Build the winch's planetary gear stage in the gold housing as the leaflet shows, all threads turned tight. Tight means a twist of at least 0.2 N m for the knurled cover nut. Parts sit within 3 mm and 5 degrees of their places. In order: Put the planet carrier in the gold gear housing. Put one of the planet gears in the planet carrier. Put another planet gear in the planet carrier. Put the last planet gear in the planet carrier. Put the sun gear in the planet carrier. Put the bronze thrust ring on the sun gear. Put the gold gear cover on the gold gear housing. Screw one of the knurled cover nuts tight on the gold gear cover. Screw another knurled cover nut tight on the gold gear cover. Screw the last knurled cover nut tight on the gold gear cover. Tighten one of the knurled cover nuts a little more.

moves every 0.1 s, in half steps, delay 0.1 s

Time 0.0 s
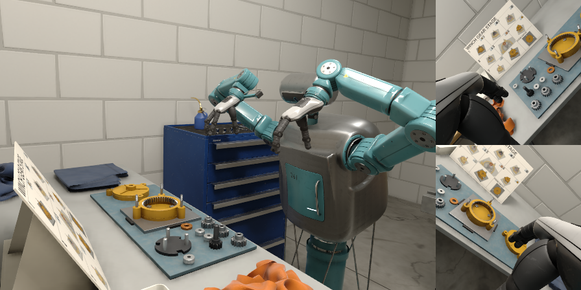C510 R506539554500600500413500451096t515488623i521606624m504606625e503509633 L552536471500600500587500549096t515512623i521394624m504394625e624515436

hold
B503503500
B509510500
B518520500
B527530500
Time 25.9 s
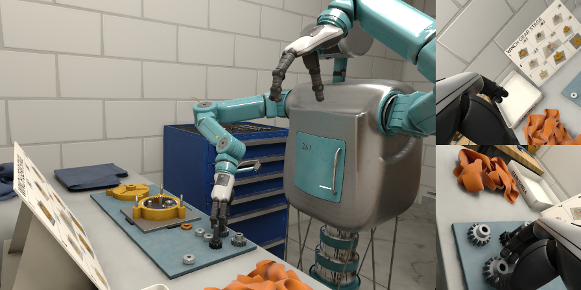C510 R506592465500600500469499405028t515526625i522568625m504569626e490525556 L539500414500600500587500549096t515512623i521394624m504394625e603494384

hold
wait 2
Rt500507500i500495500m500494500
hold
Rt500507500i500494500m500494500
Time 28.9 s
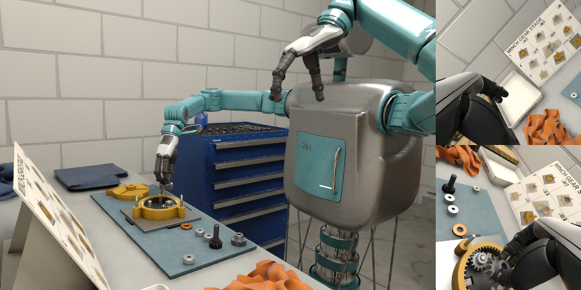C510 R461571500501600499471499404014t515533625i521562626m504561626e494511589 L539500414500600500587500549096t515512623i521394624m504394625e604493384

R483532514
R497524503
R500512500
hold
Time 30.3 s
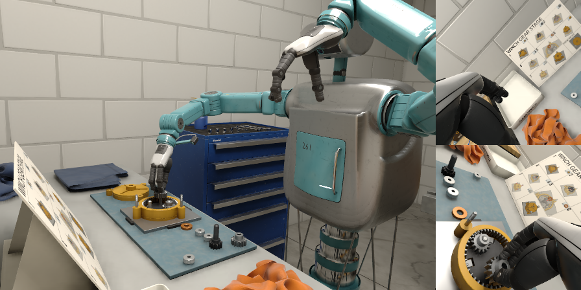C510 R457579503499600500471500404014t515533625i521562626m504561626e494515589 L539500414500600500587500549096t515512623i521394624m504394625e603493384

R500510500
R500510500
R500510500
R500510500
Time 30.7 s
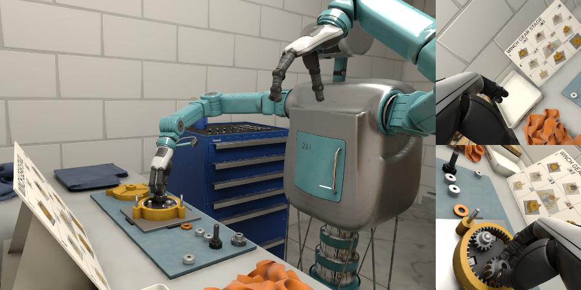C510 R457582503499600500471500404014t515533625i521562626m504561626e494516589 L539500414500600500587500549096t515512623i521394624m504394625e603493384

R500510500
R500510500
R500510500
R500510500
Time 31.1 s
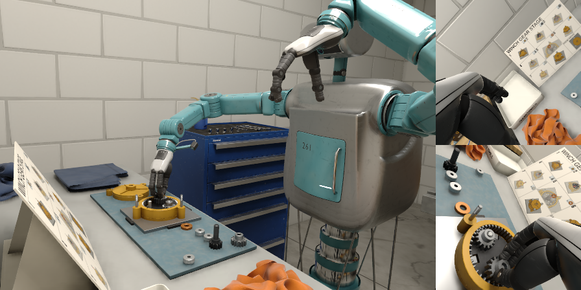C510 R457584503499600500471500404014t515533625i521561626m504561626e494517588 L539500414500600500587500549096t515512623i521394624m504394625e604493384

R500508500
hold
hold
hold
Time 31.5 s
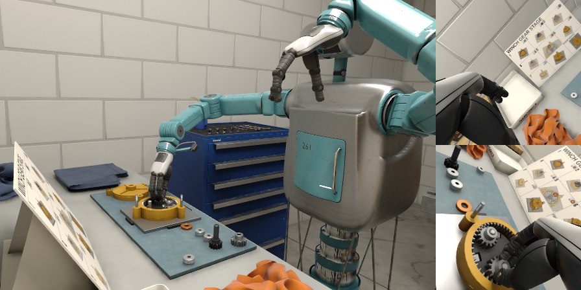C510 R457586503499600500471500404014t515533625i521561626m504561626e494518588 L539500414500600500587500549096t515512623i521394624m504394625e604493384

R500498500t501507498i500495499m500498499
R500496500t501500500i500499500m500499500
Rt500499500i500501500m500501500
R500494500t500499500i500502500m500502500
R500488500t500499500i500502500m500503500
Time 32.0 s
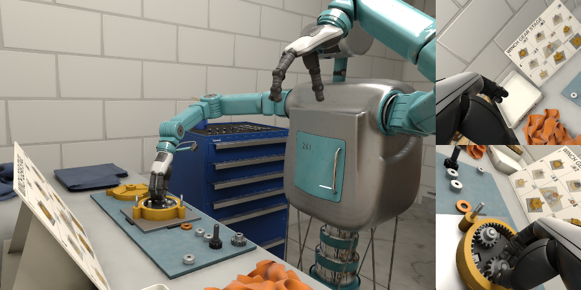C510 R457585503499600500471500404016t515531625i521563626m504562626e494518588 L539500414500600500587500549096t515512623i521394624m504394625e604493384

R500478500t500498500i500503500m500503500
R503464497t500494500i500505500m500505500e500480504
R510452492500498500500e497474501
R536456470500496500500
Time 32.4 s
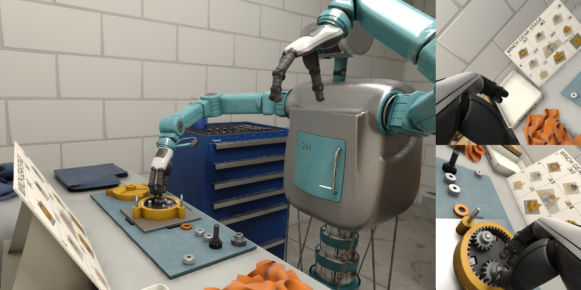C510 R457581503499600500471500404023t515528625i521566626m504566626e494516589 L539500414500600500587500549096t515512623i521394624m504394625e603493384

R564472448500492500500t500499499
R580492436500490500500
R587506432500488500500
R587514430501488498500
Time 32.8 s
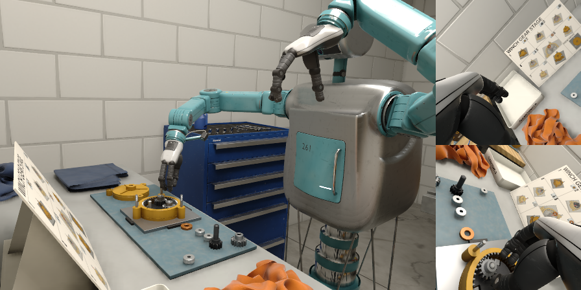C510 R471575492499600500476499403028t515525624i522569626m504569626e492513583 L540500414500600500587500549096t515512623i521394624m504394625e603494384

R586516430501488498500e485502438
R587514430500486500500
R587514430500486500500
R587514430498488499500
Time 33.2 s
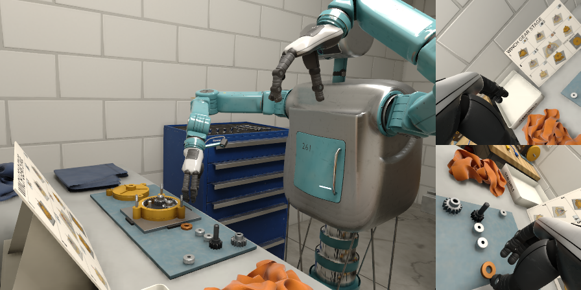C510 R487577479499600500485500401029t515525624i522569626m504569626e490514573 L539500414500600500587500549096t515512623i521394624m504394625e603494384

R586514429498488499500
R584512433500488500500e501514421
R580512436500488500500e506512421
R571514442500490500500e510514427
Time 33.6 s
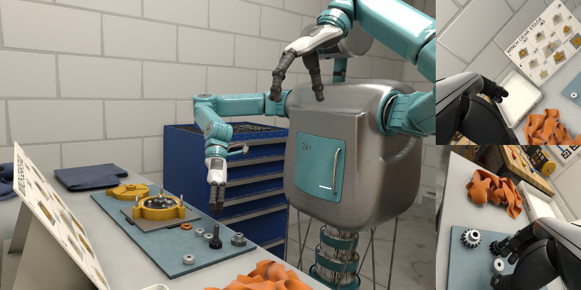C510 R505580464499600500493500400029t515525624i522569626m504569626e489517557 L539500414500600500587500549096t515512623i521394624m504394625e603494384

R559518454500494500500e510516441
R538522471498496499500
R518524484
R505516494
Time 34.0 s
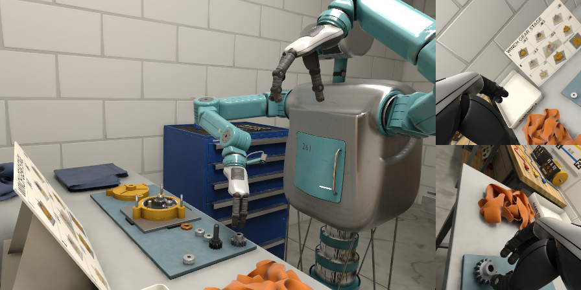C510 R517584454499600500499500400029t515525624i522569626m504569626e490521544 L539500414500600500587500549096t515512623i521394624m504394625e603494384

R503506499
hold
hold
hold
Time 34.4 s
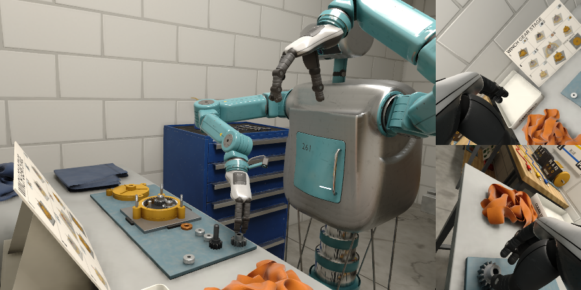C510 R518586453500600500499500400029t515525624i522569626m504569626e491522543 L539500414500600500587500549096t515512623i521394624m504394625e603494384

R497516501
R496530500501500498500
R496532498
R498522499
